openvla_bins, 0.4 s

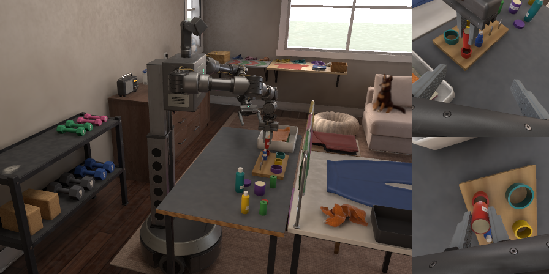R 364 24 2127, -1 93 36, 95 12 -29, 26. L 284 -87 2224, 18 86 -47, -97 8 -22, 107. Base. Camera 906, 1 -93 -36

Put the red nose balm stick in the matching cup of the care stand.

128 138 132 128 128 128 50 128 128 128 128 128 128 249 128 128 128
